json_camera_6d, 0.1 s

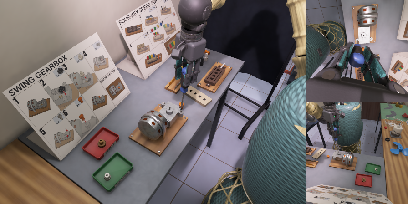R 110 -86 792, 0 69 72, -56 -60 57, 31. Camera 761, 0 -70 -72
{"arm": {"position": [0.110, -0.086, 0.792], "rotation": [-0.827, 0.406, -0.389, -0.562, -0.596, 0.574], "gripper": 0.031}}

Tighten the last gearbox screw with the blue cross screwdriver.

{"arm": {"position": [0.110, -0.086, 0.792], "rotation": [-0.459, 0.642, -0.614, -0.888, -0.326, 0.324], "gripper": 0.000}}
